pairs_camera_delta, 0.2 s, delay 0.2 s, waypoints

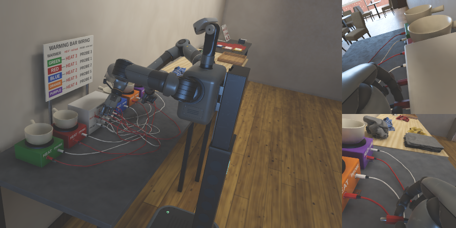R -173 -75 1929, -49 69 53, 60 -18 78, 0, tips 16 34 108, 25 54 109, 6 46 63, -14 43 56. L -382 8 1646, -42 80 42, 4 -45 89, 0, tips 16 -35 107, 25 -56 109, 6 -46 63, -14 -43 56. Base. Camera 827, 13 -90 -41

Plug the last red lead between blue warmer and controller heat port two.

R: position x=-1 y=+1 z=+1 rotation rx=-0.1 ry=+0.2 rz=+0.0 grip=+1 thumb thumb_x=+5 thumb_y=+13 thumb_z=-6 index index_x=-1 index_y=-12 index_z=-8 middle middle_x=+0 middle_y=+0 middle_z=-1 ring ring_x=+0 ring_y=+0 ring_z=+0 | L: position x=-6 y=-2 z=+3 rotation rx=+0.1 ry=+0.0 rz=+0.2 thumb thumb_x=+6 thumb_y=-23 thumb_z=-14 index index_x=-2 index_y=+22 index_z=-18 middle middle_x=+0 middle_y=+1 middle_z=+1 ring ring_x=+0 ring_y=+0 ring_z=+0 | base forward=+0 left=+0 turn_left=-0.1
